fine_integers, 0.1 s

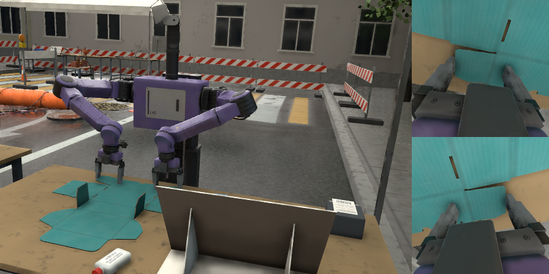R 403 -146 801, 0 -8 -100, -1 -100 8, 94. L 407 126 802, 0 7 -100, -1 -100 -7, 94. Base. Camera 1731 596 1388, -94 -23 -25, -25 97 6
40349,-14553,80094,30661,-156,-41,9400,40673,12559,80220,-30692,143,-17,9400,0,0,0

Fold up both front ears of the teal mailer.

40267,-13864,81573,31361,-164,51,9400,40608,11852,81675,-31451,148,-34,9400,8,0,-2
